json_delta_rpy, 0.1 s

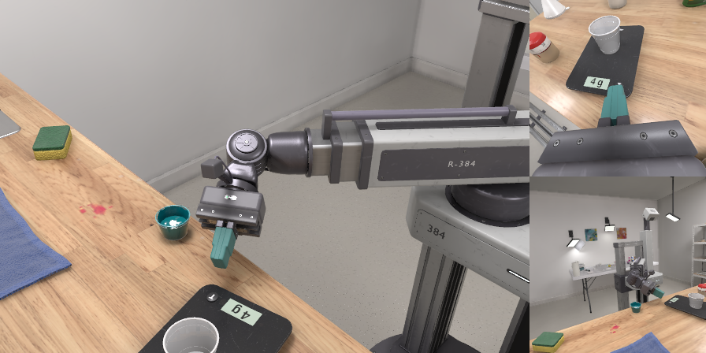R 523 -198 60, 75 49 -43, 55 -84 0, 0. Camera 888 279 621, -57 -59 -57, -72 69 0

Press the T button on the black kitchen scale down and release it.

{"arm": {"position": {"x": 10.3, "y": 6.9, "z": -1.9}, "rotation": {"roll": -0.4, "pitch": 0.4, "yaw": 0.0}}}
